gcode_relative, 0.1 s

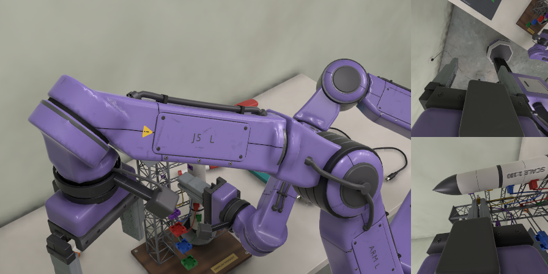R 558 61 242, 99 -14 0, 0 0 -100, 7. L 368 470 562, 0 0 -100, 0 -100 0, 94. Camera 11 765 1132, 44 -62 -65, -82 -57 -1

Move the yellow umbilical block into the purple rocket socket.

T1 G91 G1 X0.6 Y0.7 Z2.6 A0.0 B0.0 C-0.5 S0.0
